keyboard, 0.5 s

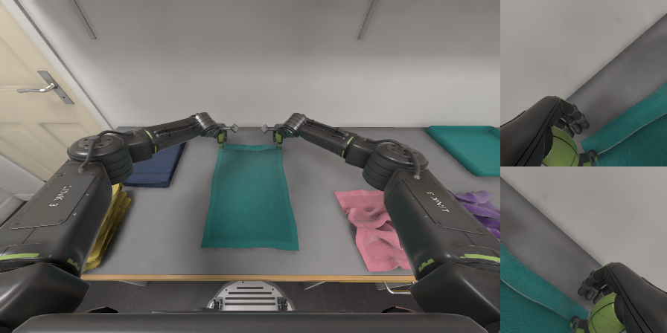R 127 520 600, -1 100 9, -10 -9 99, 32, tips 15 23 124, 21 70 125, 4 71 125, -13 70 122, -27 72 109. L -127 518 602, 2 100 10, -10 10 -99, 33, tips 15 -23 124, 21 -71 125, 4 -71 125, -12 -70 121, -28 -72 109. Base. Head 0 49. Camera 1346, 0 75 66, 100 0 0

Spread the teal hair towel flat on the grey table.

R> r1 w32 i7 j1 x1 L> a1 r1 w32 i7 l1 x1
